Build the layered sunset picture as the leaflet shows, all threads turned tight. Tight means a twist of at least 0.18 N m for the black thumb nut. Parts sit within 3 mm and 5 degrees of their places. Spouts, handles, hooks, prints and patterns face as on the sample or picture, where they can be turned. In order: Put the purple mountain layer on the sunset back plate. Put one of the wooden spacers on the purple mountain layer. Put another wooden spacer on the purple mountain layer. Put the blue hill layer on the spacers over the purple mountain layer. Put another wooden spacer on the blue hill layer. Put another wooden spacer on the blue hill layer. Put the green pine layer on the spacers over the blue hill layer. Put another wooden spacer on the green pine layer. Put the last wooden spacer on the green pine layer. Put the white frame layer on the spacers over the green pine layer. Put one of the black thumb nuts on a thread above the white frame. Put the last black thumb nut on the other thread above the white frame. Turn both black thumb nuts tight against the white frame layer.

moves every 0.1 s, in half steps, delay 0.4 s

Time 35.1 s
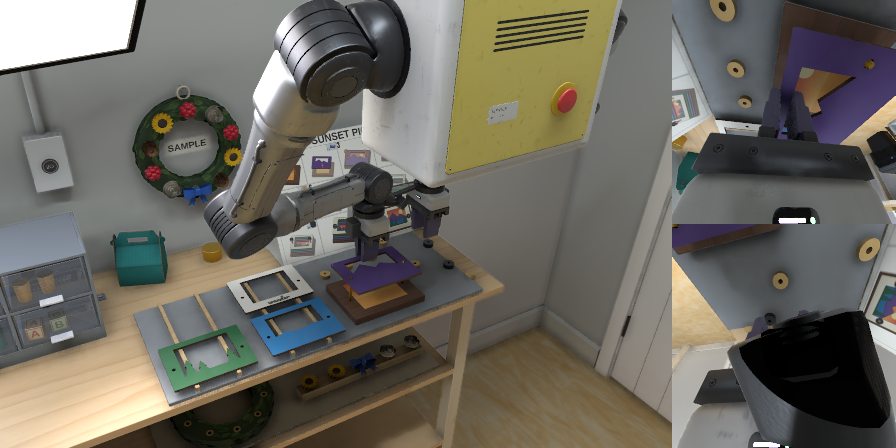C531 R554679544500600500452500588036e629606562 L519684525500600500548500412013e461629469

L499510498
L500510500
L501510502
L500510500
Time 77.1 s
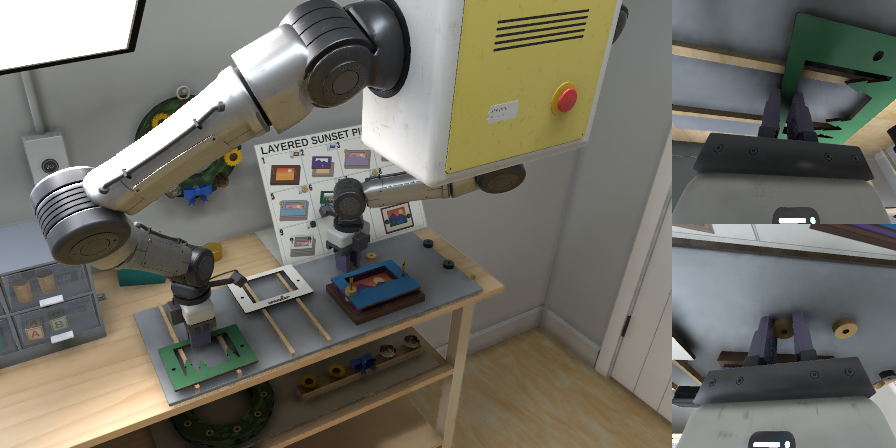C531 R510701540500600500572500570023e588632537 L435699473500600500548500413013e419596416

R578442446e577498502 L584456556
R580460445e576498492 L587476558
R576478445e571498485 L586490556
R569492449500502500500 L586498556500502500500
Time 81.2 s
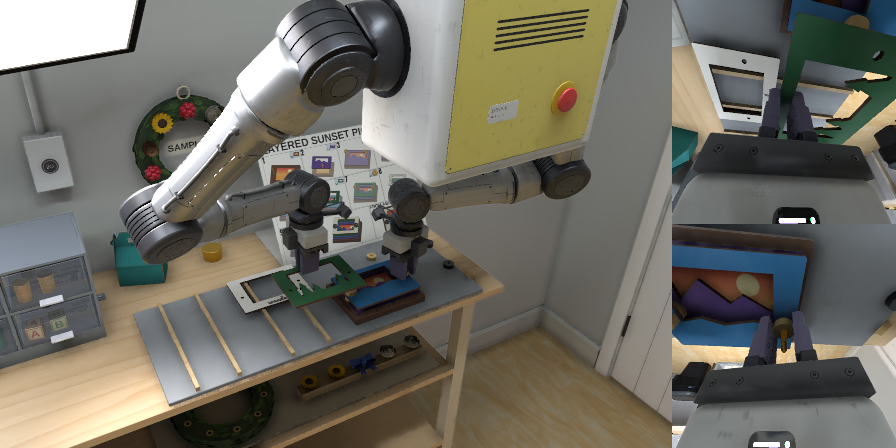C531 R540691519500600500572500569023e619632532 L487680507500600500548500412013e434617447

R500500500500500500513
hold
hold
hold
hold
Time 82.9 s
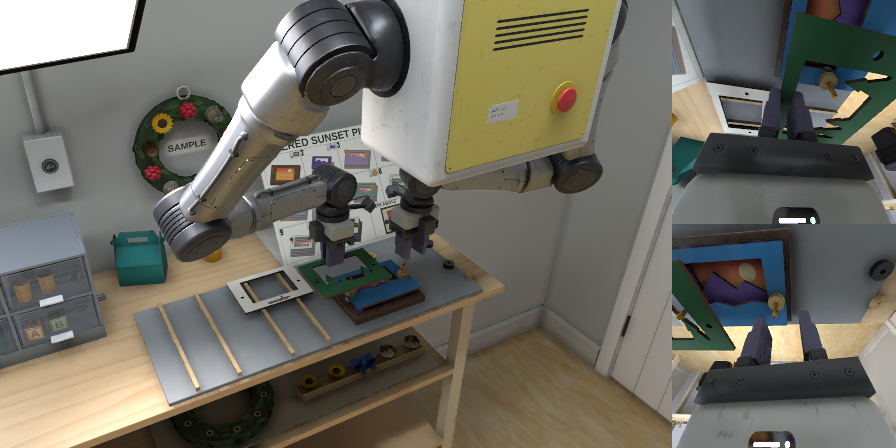C531 R546676521492600495588509547036e634627531 L505680517500600500548500412013e449625462

R573502524459582511500e587436475 L508498504
R574518526457580509500e573438480
R574540526453576506500 L500500500
R566560523455566504500
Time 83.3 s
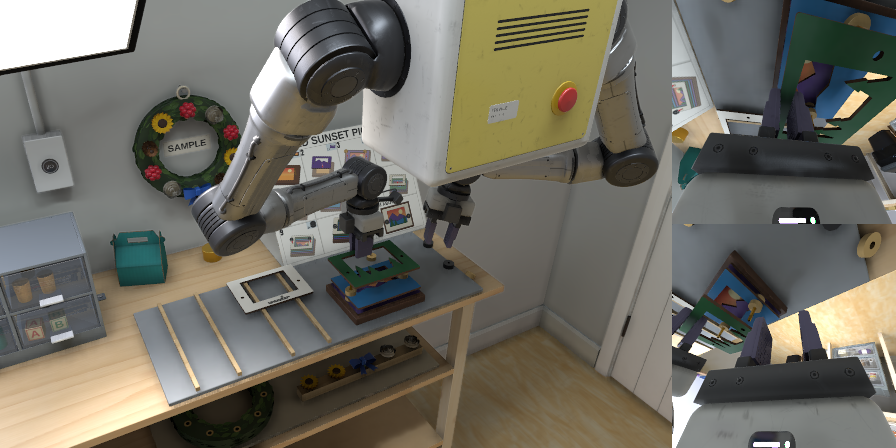C531 R560674526476596485597523491036e652620525 L517680523500600500548500412013e457627468

R552574519463552503500
R532568512475534503500
R514548503489516500500
R503528501497504499500
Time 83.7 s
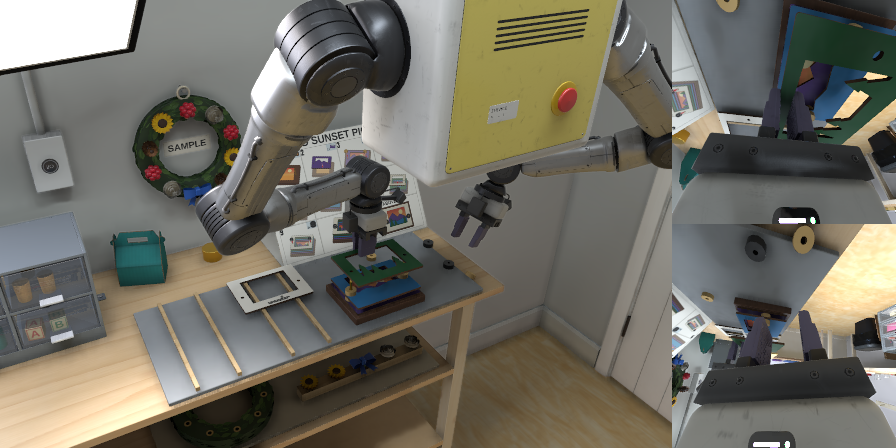C531 R578680532456586474566512426036e669607518 L518680524500600500548500412013e458627469

hold
R500502500
hold
hold
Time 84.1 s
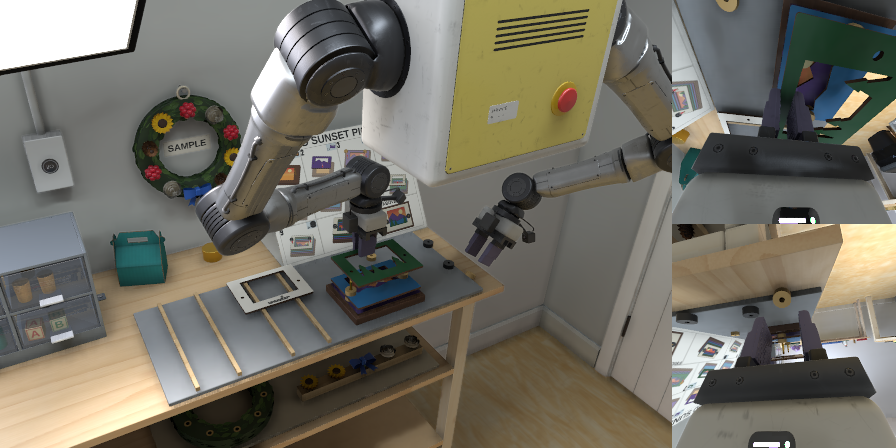C531 R584692534449581471549500413036e668609516 L518680524500600500548500412013e458627469

R497500499 L500502500
R495504498 L500506500500498500500
R492506496 L500508500
R493506494 L500510500
R493506494 L500510500
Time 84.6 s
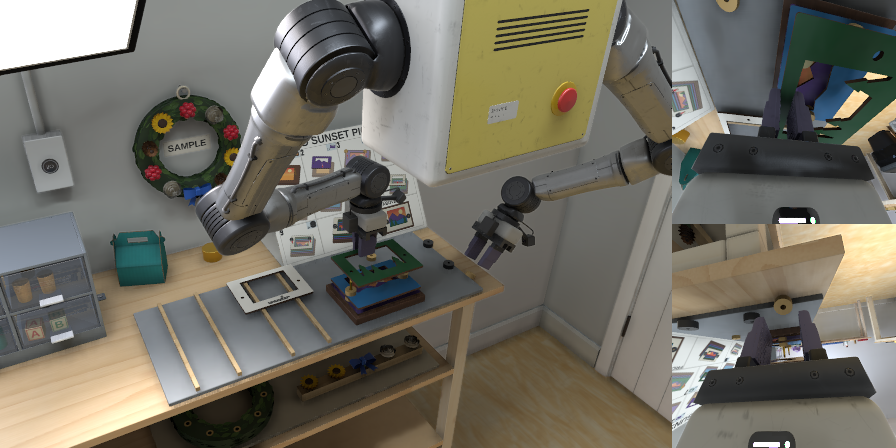C531 R584694534449581471549500413036e667610515 L518680524500600500548500412013e458627469

R492506496 L502510499
R492506496 L500510500
R492506496 L500512500
R492506495 L500512500
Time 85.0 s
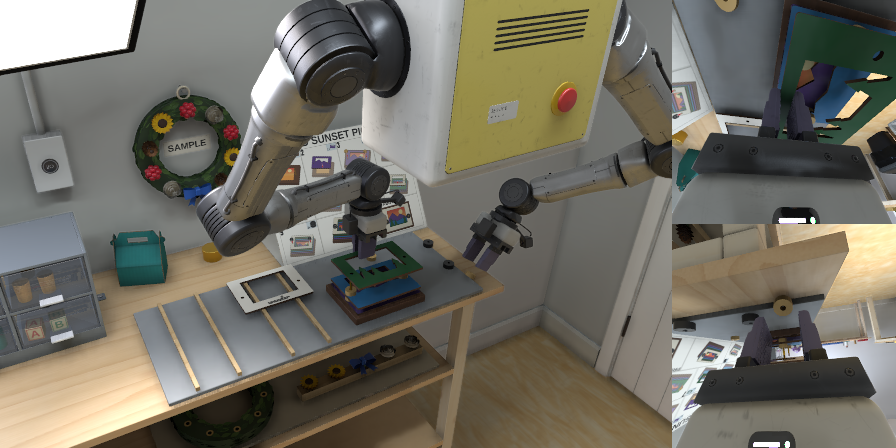C531 R583695533449581471549500413036e666611515 L518682524500600500548500413013e458628468

R492506496 L500510500
R495506498 L500510500
R495506498 L500512500
R495506498 L500512500
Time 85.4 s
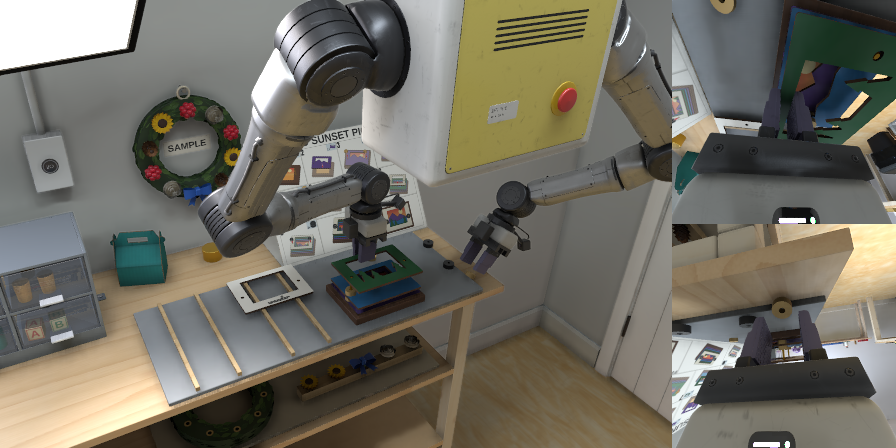C531 R581696532449581471549500413036e665613514 L518684524500600500548500413013e459628468

R497506499 L500510500
R500506500 L500510500
R502506499 L500510500
R500506500 L500510500
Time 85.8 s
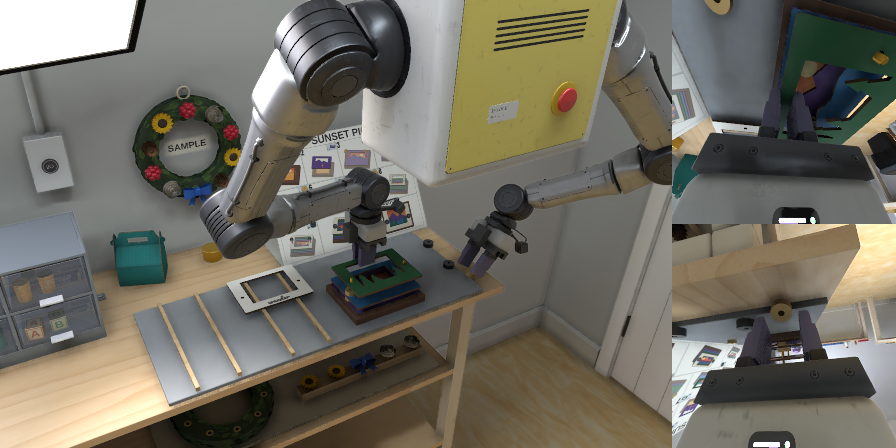C531 R579698532449581471549500413036e663615513 L518687524500600500548500413013e460629468

R500506500 L500510500
R500506500 L500506500
R500506500
R500506500
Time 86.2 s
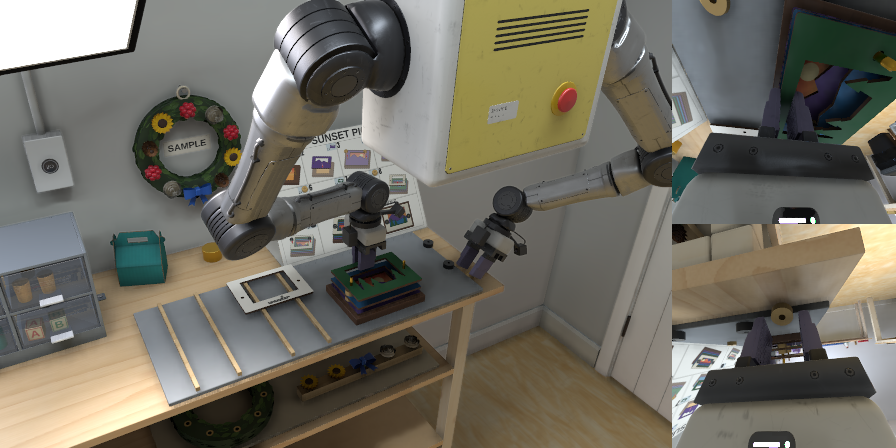C531 R579699532449581471549500413036e663615513 L518689524500600500548500413013e460629467

R500506500
hold
R500502500
hold
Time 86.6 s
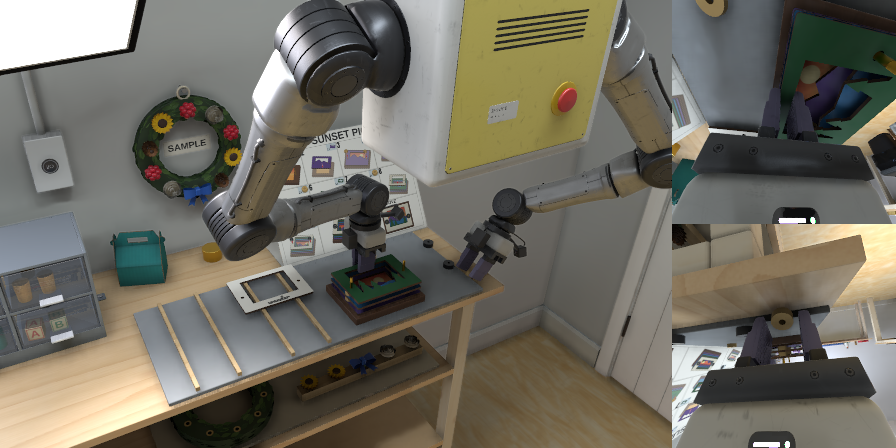C531 R579700532449581471549500413036e662616513 L518690524500600500548500412013e461629467

hold
hold
R500500500500502500464 L500500500500500500510
L500500500500500500508
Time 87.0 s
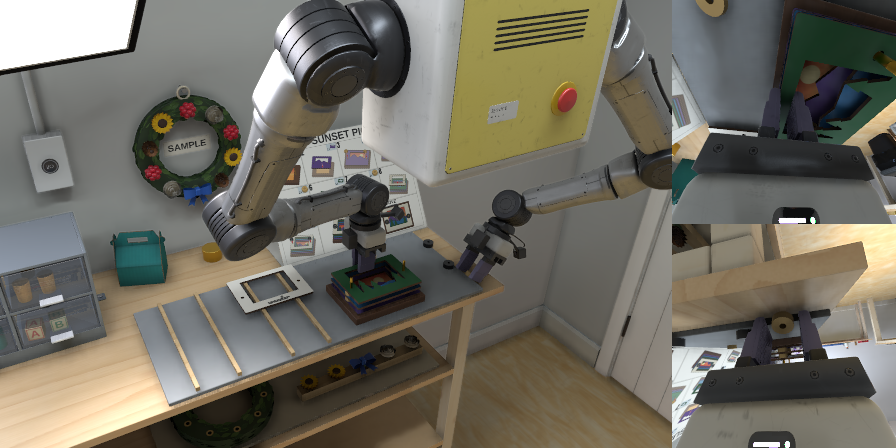C531 R579701532449581471549500413036e662616513 L518690524500600500548500412013e461629467

hold
hold
hold
hold
hold
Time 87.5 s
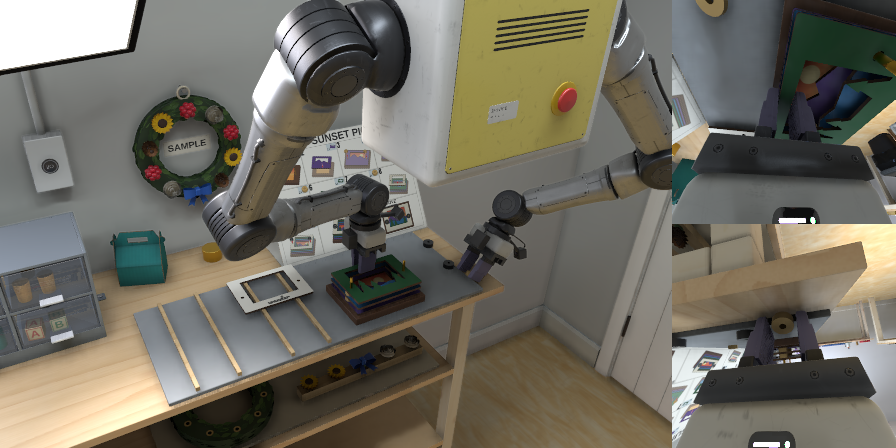C531 R579701532449581472548500412026e662616513 L518690524500600500548500412021e461629467

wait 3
R500486500 L500490500
R497470499503496501500 L500478500
R482448492511486500500 L501476502
R460430483519476499500 L496482501
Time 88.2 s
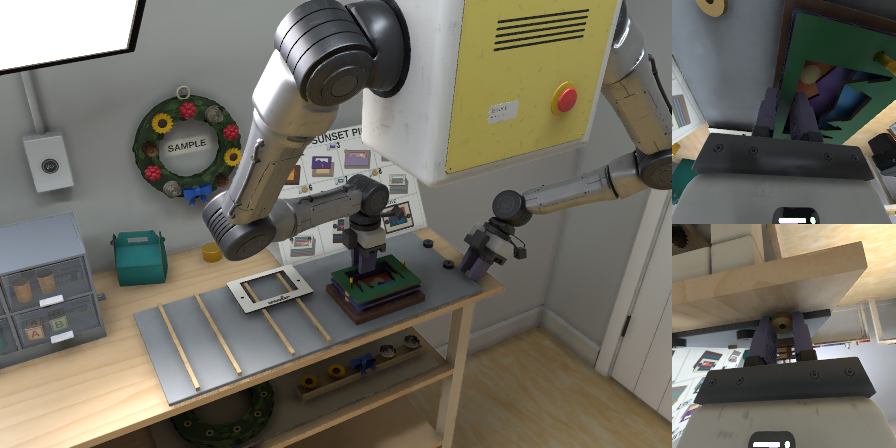C531 R579701532449581472548500412022e662616513 L518690524500600500548500412021e461629467

R434420471529460498500 L481488501
R416422463539444496500 L460496502
R404438458541436496500 L433500503
R401460457540432494500 L412500504
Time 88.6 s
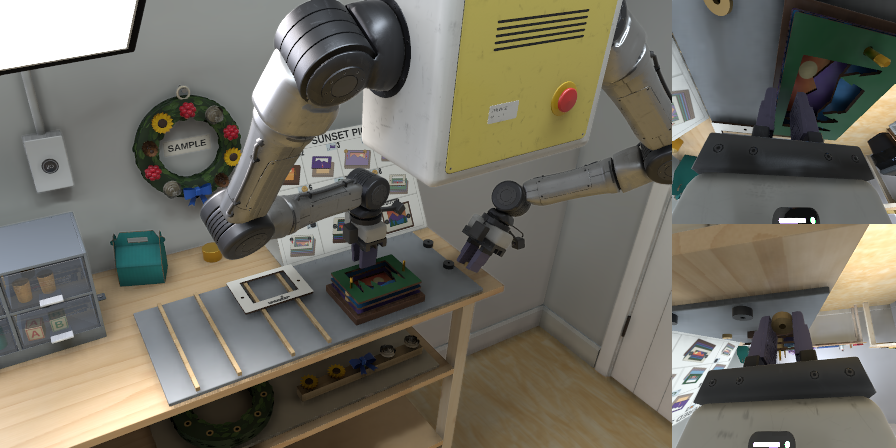C531 R575690530451583473556507418022e664613514 L518686524500600500548500412021e459628468

R401482457538432493500 L400500505
R401496455535430491500 L396500506
R403502457532428488500 L395500504
R403502457529428487500 L396498506
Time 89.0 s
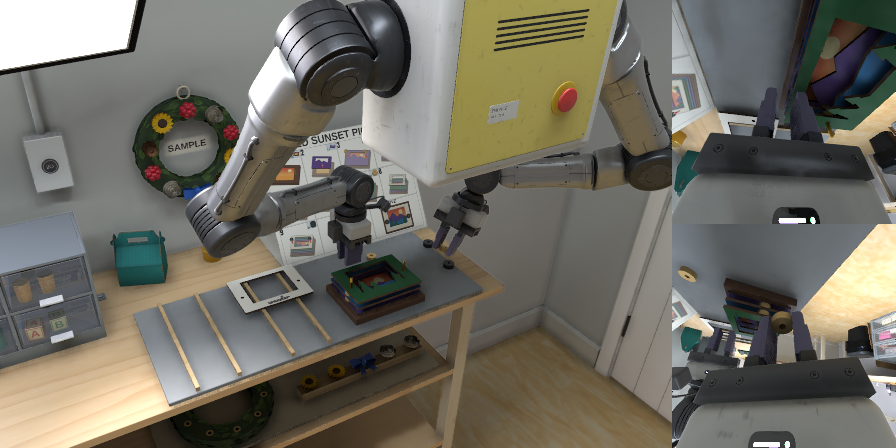C531 R559678522463591479584522450022e657619517 L507686524500600500548500412021e454626466

R403500457524428485500 L396500506e451464482
R406500458522428484500 L398502505
R412500462517432483500e361506527 L408510504
R425502464513440484500 L429518503
